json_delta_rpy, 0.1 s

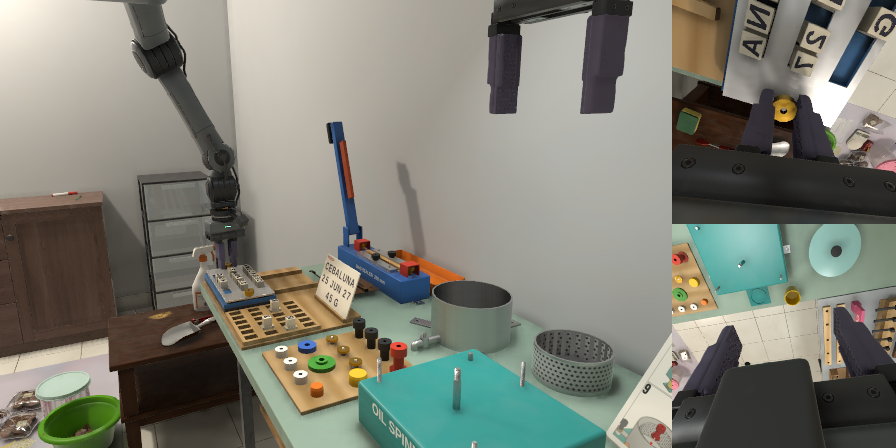R 340 -413 460, 0 0 -100, 0 -100 0, 94. L 237 529 54, 0 0 -100, -99 -15 0, 22. Base. Camera -26 -740 455, 41 88 -23, 90 -43 -2

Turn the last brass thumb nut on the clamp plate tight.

{"left": {"position": {"x": 0.3, "y": -0.8, "z": 0.0}, "grip": 0.38}}
